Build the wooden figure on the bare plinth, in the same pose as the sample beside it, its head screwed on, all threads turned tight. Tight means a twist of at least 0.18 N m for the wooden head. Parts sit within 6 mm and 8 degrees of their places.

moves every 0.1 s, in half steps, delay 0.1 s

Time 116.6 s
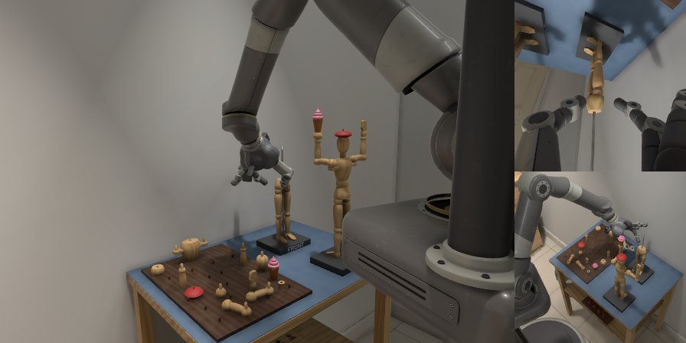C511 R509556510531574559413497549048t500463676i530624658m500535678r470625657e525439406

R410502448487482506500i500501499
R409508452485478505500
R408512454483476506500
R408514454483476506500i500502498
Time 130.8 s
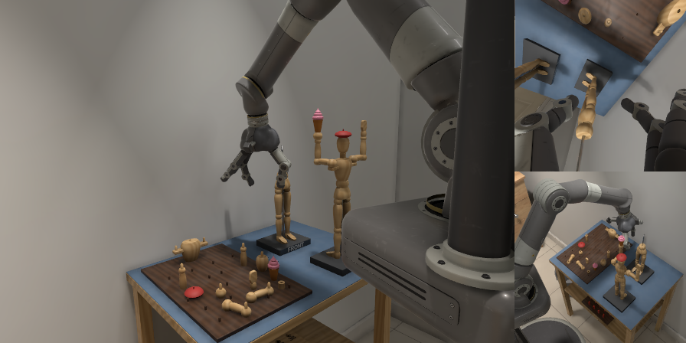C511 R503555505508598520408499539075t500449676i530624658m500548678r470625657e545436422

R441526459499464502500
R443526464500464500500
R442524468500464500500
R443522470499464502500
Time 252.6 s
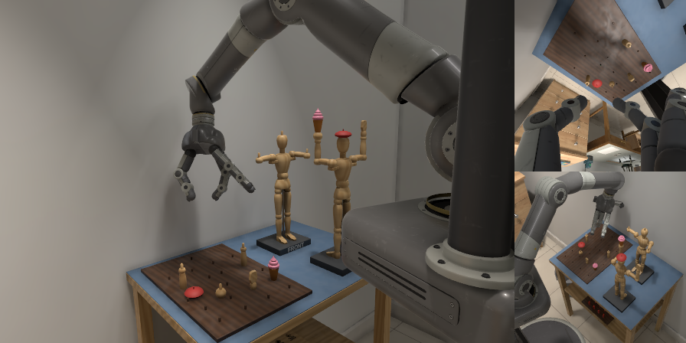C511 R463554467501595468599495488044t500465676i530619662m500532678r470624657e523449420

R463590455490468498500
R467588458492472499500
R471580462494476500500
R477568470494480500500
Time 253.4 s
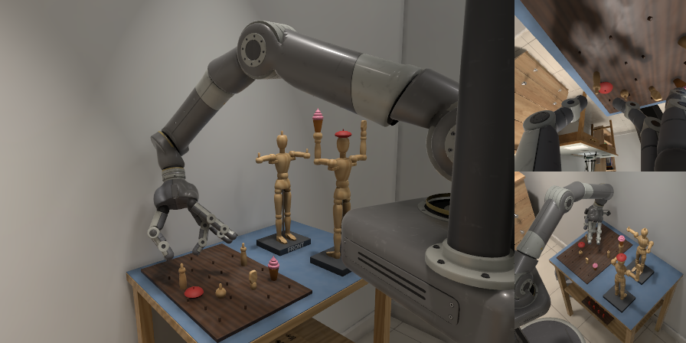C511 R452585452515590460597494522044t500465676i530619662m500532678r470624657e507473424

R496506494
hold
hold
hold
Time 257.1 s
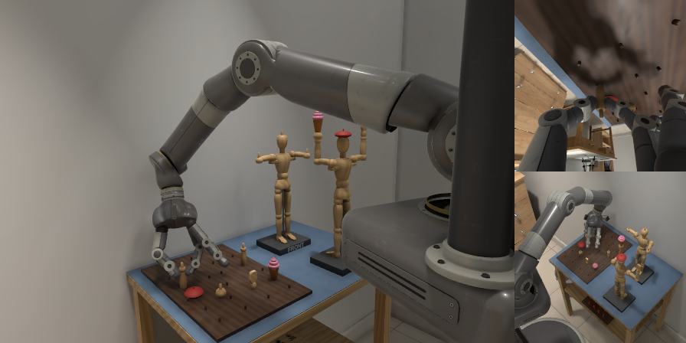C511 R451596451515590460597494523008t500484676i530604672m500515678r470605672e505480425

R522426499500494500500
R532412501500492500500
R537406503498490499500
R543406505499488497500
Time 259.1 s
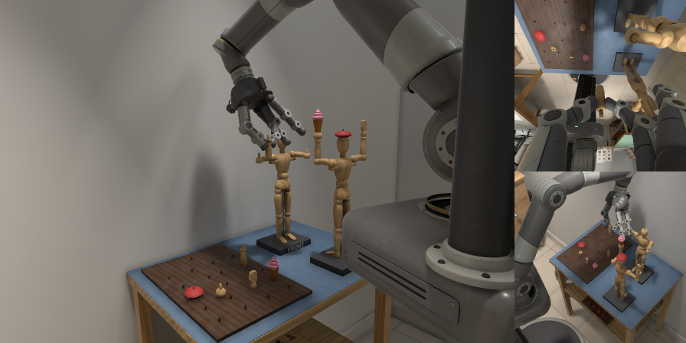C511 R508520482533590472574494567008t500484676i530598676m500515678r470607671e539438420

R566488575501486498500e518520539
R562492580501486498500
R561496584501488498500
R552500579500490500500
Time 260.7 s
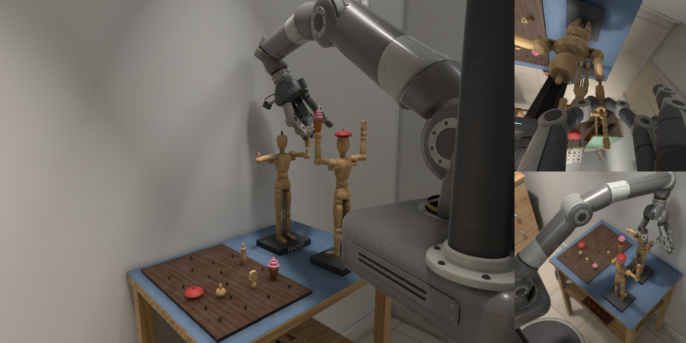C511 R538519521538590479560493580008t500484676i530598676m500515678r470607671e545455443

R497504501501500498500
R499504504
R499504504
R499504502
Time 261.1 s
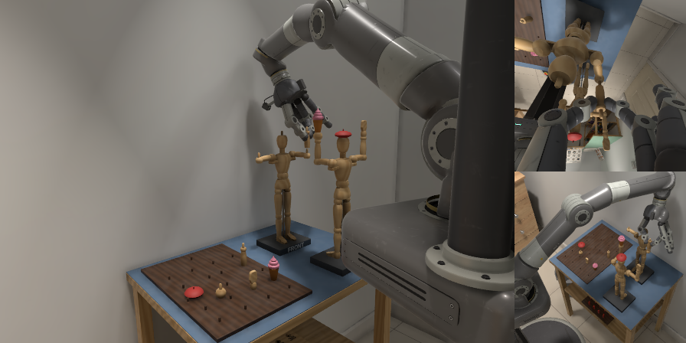C511 R538520522539590480560492580008t500484676i530598676m500515678r470607671e544456443

R500506500
R500508500
R500508500
R500508500
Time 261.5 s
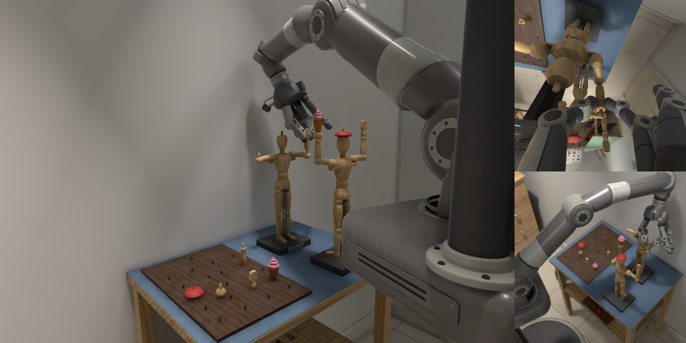C511 R538522522539590480559492580008t500484676i530598676m500515678r470607671e544457443

R500510500
R500510500
R500508500
R500504500
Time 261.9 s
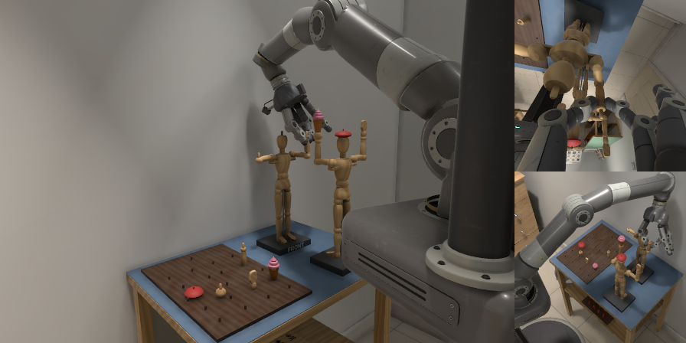C511 R538524522539590480559492580008t500484676i530598676m500515678r470607671e544457443

R500504500
R500504500
hold
hold
R496502494
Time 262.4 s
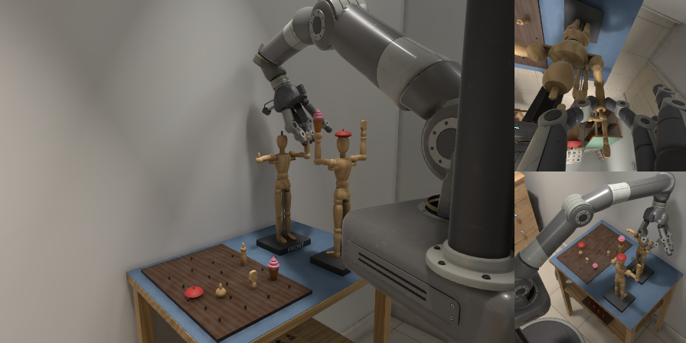C511 R538524522539590480560492580008t500484676i530598676m500515678r470607671e544457443

R492502488
R487500484
R485500484
R486500486
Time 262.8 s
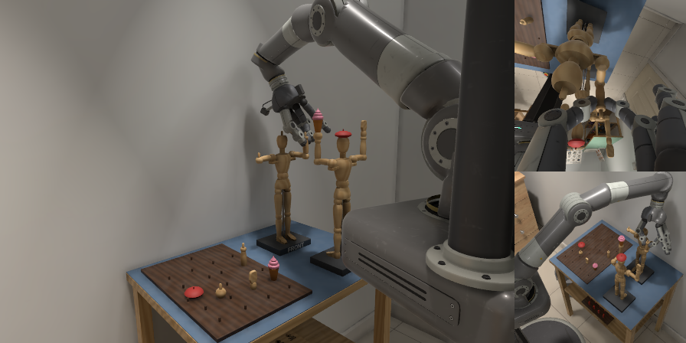C511 R536524520539590480560492580008t500484676i530598676m500515678r470607671e544455442

R491500490
R497500497
hold
hold
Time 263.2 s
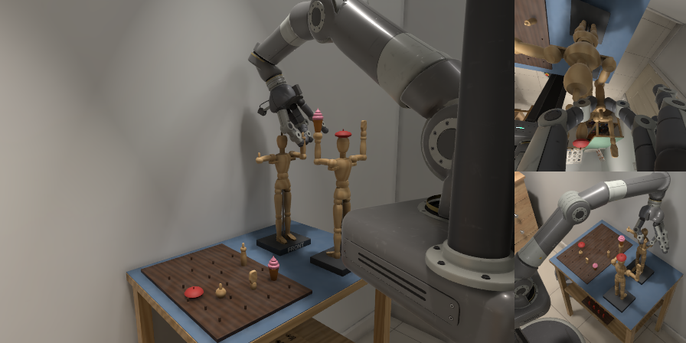C511 R534524518539590480559492580008t500484676i530598676m500515678r470607671e543454440

Rt500506498m500491497
Rt500499500m500499500r500501500
Rt500498500m500501500
Rt500497500m500502500
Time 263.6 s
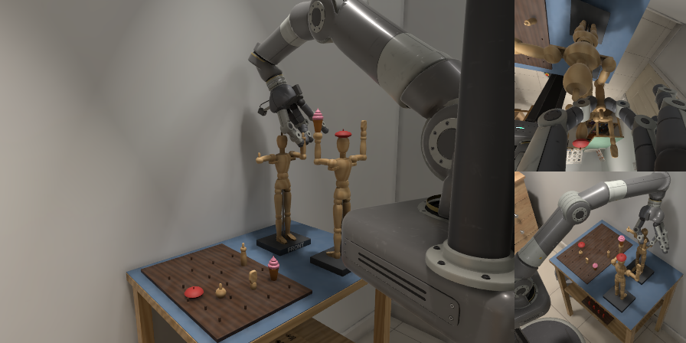C511 R534524518539590480559492580011t500482676i530598676m500516678r470607671e543454440

Rt500497500m500504500r500501500
Rt500493500i500508496m500507500r500504497
Ri500515491m500506500r500511492
Ri500514491r500512491
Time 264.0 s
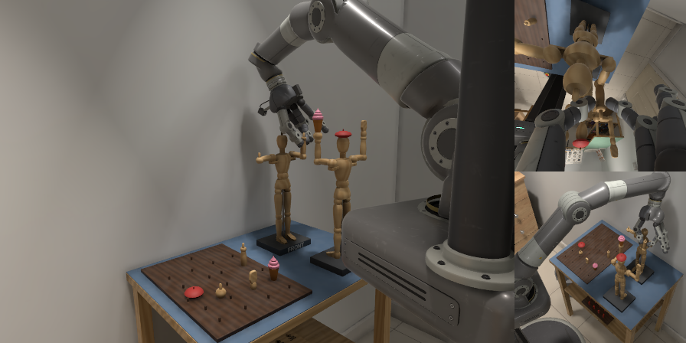C511 R534524518539590480559492580019t500478676i530602674m500521678r470609669e543454440

Ri500517487m500501500r500512490
Ri500513489r500508493
R500490500i500511491
R500472500r500503497
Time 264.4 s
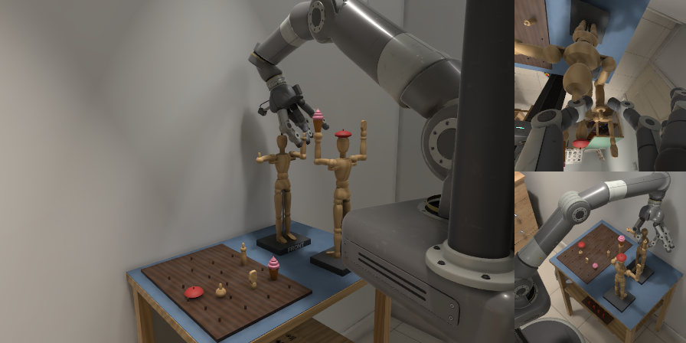C511 R534524518539590480559493580025t500475676i530620661m500523678r470622659e543454440

R495456496
R484446490500498500500r500501499
R467450479498496499500
R445468465498492499500r500501500
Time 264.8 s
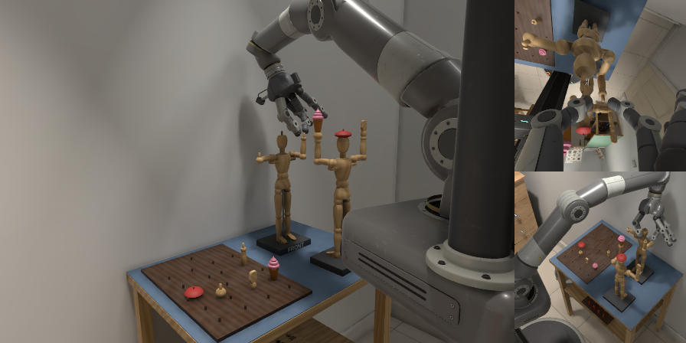C511 R532514517539590480559492581025t500475676i530624657m500523678r470624657e543453439

R427490454499488497500
R414504443497484497500
R410514439497480497500
R409522441497478497500
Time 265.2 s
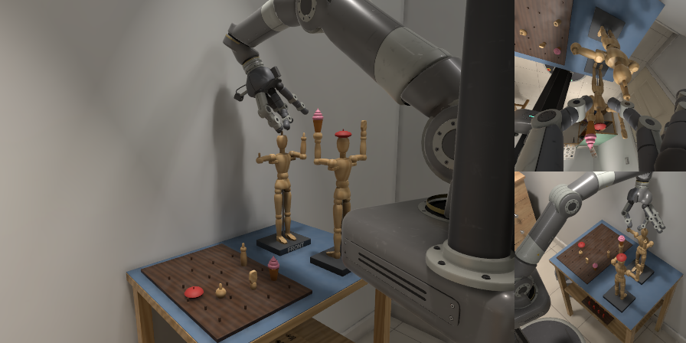C511 R515512506542589483550493586025t500475676i530624657m500523678r470625657e536450433

R410528439497476497500
R411534440498476495500
R415540441498474495500e464508476
R419548442497474497500
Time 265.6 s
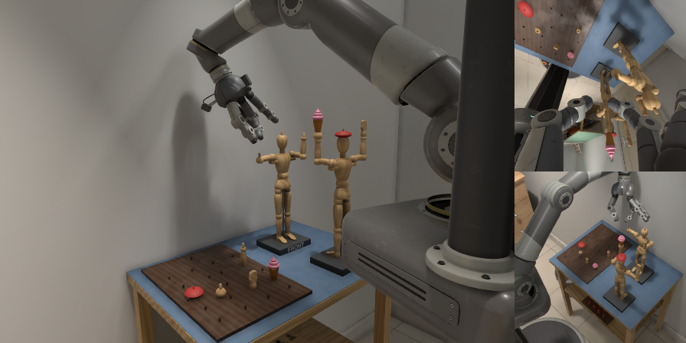C511 R496519493548587490533493594025t500475676i530624657m500523678r470625657e527450425

R425556445497474497500
R431566445498472495500
R442578449500472496500
R457588454499474497500
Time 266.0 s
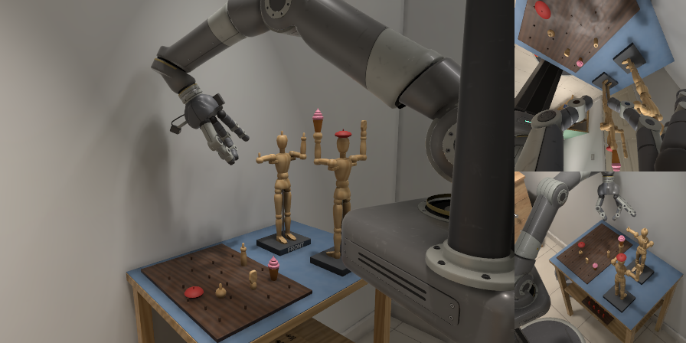C511 R480532481553585499512494599025t500475676i530624657m500523678r470625657e519453420

R475596463499474497500
R491602473500474496500
R502606482501476498500
R514606490501478498500
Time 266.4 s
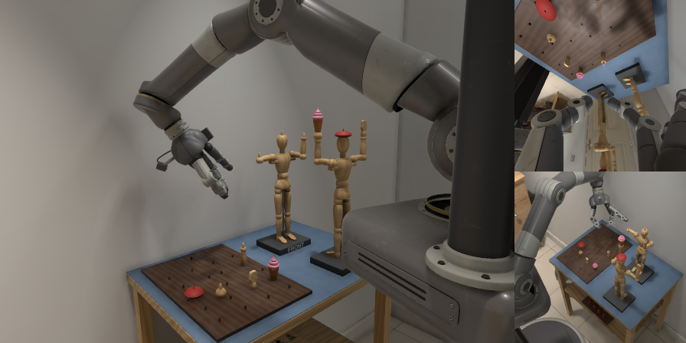C511 R475554474555583509492494600025t500475676i530624657m500523678r470625657e513457418

R525600501501482498500e496518516
R529592508500484500500
R533580514500488500500
R530564517500490500500
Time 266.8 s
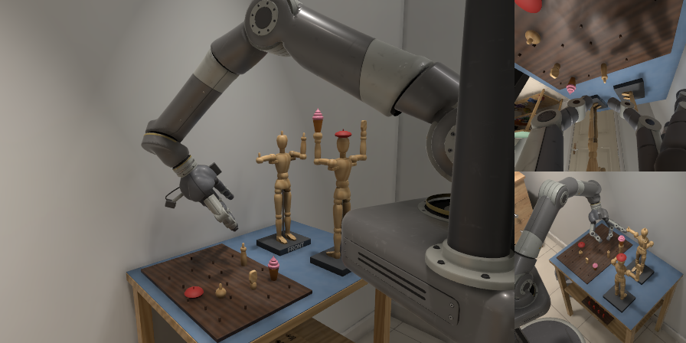C511 R481576474555582516479495598025t500475676i530624657m500523678r470625657e512462420

R527548519
R521532518
R514520514
R508510507
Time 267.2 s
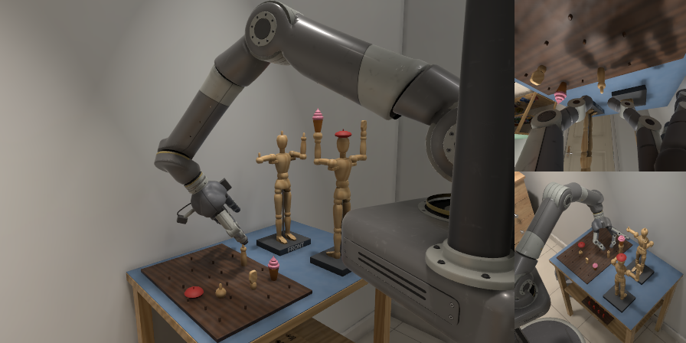C511 R486585478555582518476495597025t500475676i530624657m500523678r470625657e511465424

R503504503
R501500503
hold
hold
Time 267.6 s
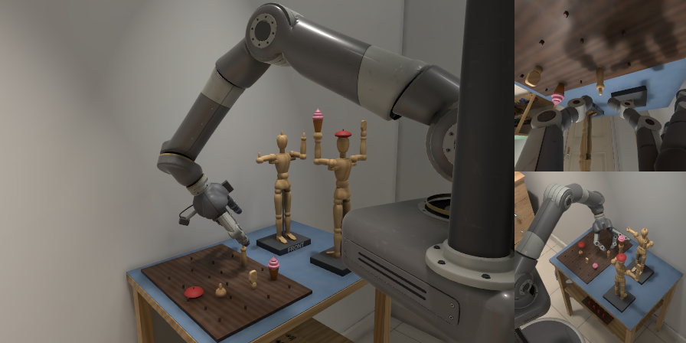C511 R487586479555582518476495597025t500475676i530624657m500523678r470625657e512466424

hold
R500508500
R499520502
R501528503
R501532503
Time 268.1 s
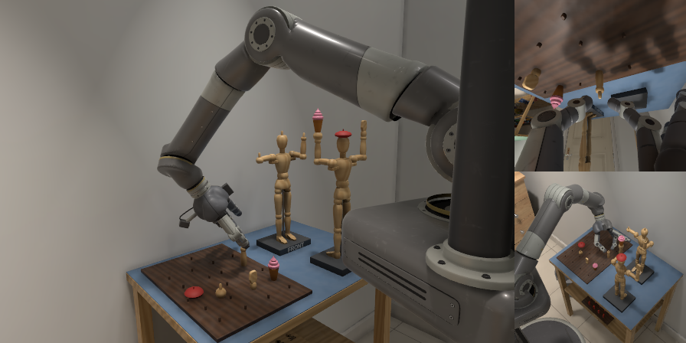C511 R486589479555582518476495597025t500475676i530624657m500523678r470625657e511467425

R502532501
R500528500
R500522500
R500514500
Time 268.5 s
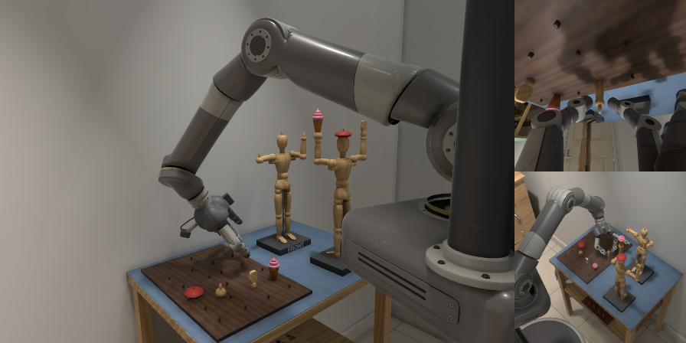C511 R487596479555582518476495597025t500475676i530624657m500523678r470625657e509472426

R500508500
hold
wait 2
Rt500506500m500494500
hold
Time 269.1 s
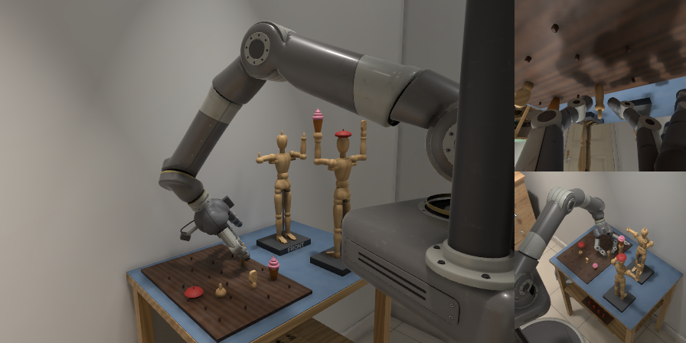C511 R487597480555582518476495597025t500475676i530624657m500523678r470625657e509473427

hold
Rt500506500m500494500
Rt500506500m500494500
Rt500506500m500494500
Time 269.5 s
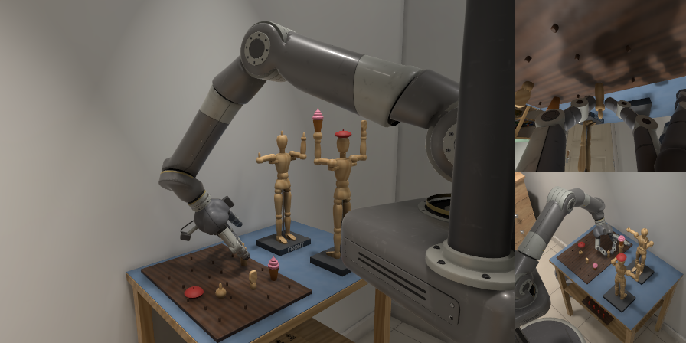C511 R487597480555582518476495597013t500480676i530624657m500517678r470625657e509473427

Rt500503499m500496498
Rt500506497i500495504m500489495r500497502
Rt500510495i500493506m500482492r500493506
Rt500511495i500493506m500482492r500492507
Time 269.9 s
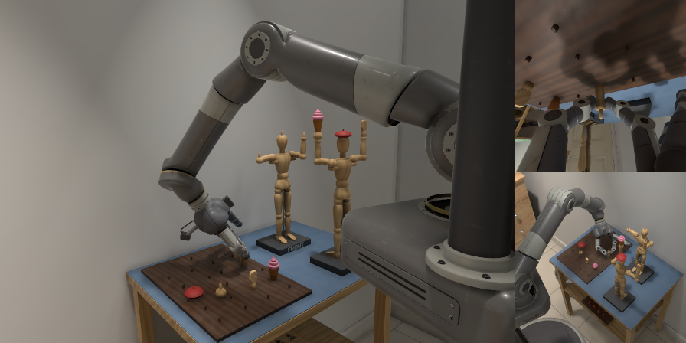C511 R487597480555582518476495597009t500483677i530624658m500516679r470624658e509473427

Rt500512495i500492506m500481492r500492506
Ri500492506r500492506
Ri500492506r500492506
Ri500492505r500492505
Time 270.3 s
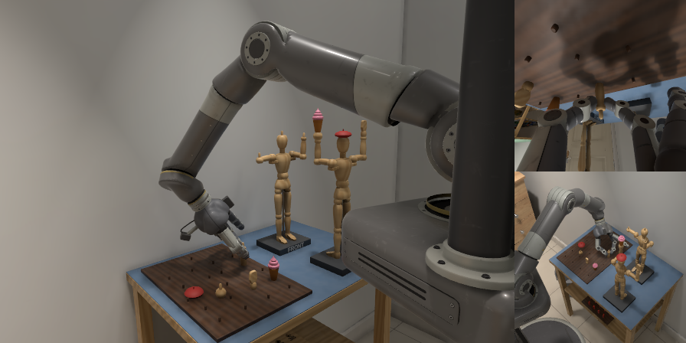C511 R487597480555582518476495597008t500484676i530614665m500515678r470614666e509473427

Ri500492505r500492505
R500492500i500492505r500495503
R500476500i500492505r500494503
R500452500
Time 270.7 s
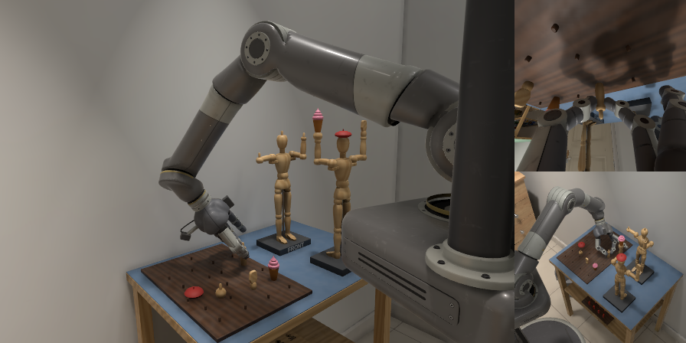C511 R487597480555582518476495597008t500484676i530605671m500515678r470606671e509473427

R497428501
R494412504503500499500i500499500r500495502e520454486
R491402507r500495502
R491396507
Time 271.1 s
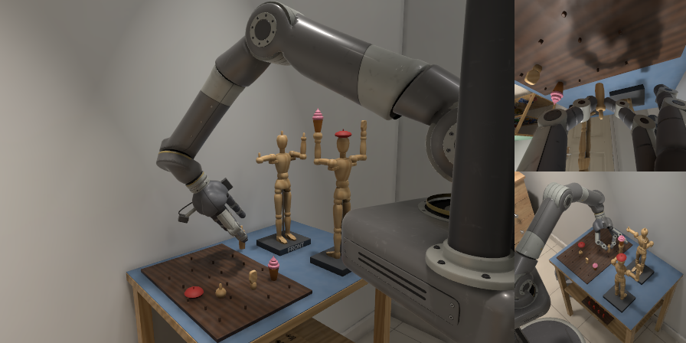C511 R486582480554582519475494597008t500484676i530599675m500515678r470600674e512464424

R492394510501500498500i500498501r500496502
R494394511
R495396513501500498500
R498396516
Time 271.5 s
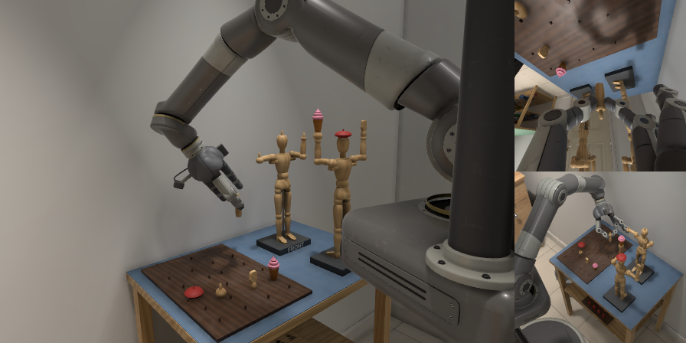C511 R484559482554581520475493597008t500484676i530598675m500515678r470595676e517454419

R501396520501500498500
R511400528
R519404535503500499500
R530414545
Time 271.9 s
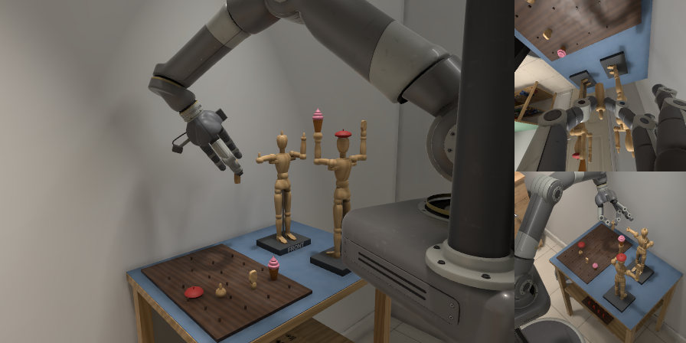C511 R484537486554581521475492596008t500484676i530597676m500515678r470594677e521448415

R540432549
R543452550
R540468547
R533482538501500498500
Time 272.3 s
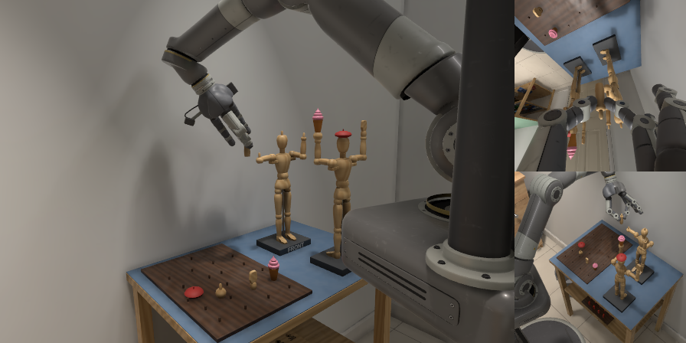C511 R492521497555581521475492596008t500484676i530597676m500515678r470594677e525444416

R528494527
R522500516
R514500509
hold
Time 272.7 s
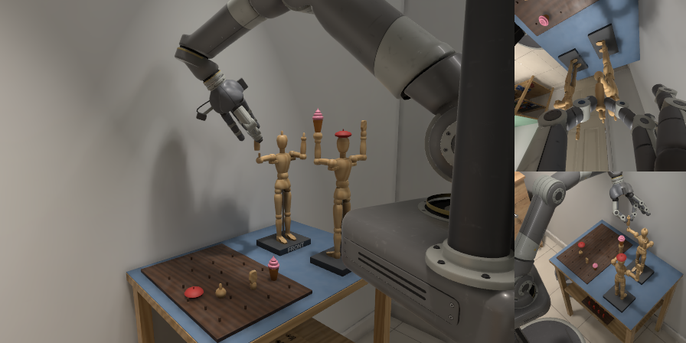C511 R499519503555581521475492596008t500484676i530597676m500515678r470594677e528444418

hold
hold
R502502501
R504504501501500498500
R504504501
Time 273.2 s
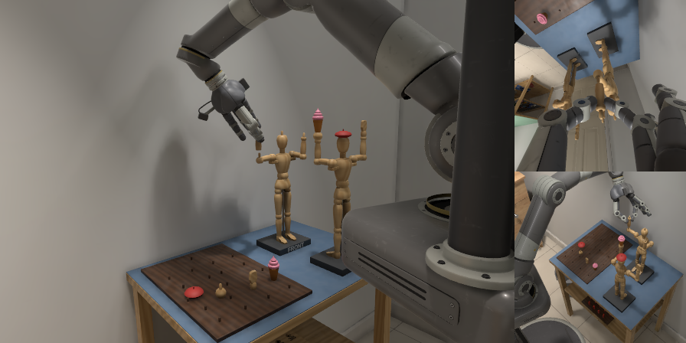C511 R499519504555581522475492596008t500484676i530597676m500515678r470594677e528444419

R503504499
R503504499
R502506501
R500508500
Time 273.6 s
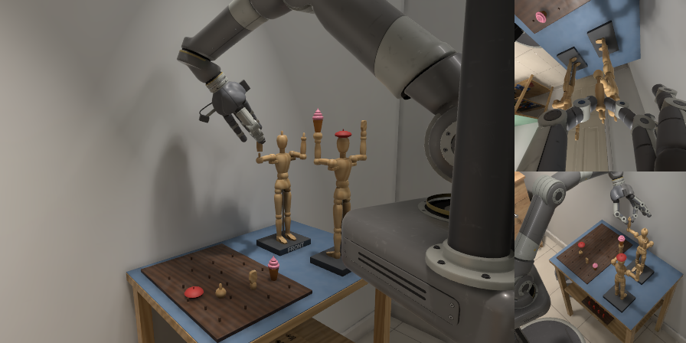C511 R500520504556580522475491596008t500484676i530597676m500515678r470594677e528444419

R500510500
R500510500
R502510501
R502512501
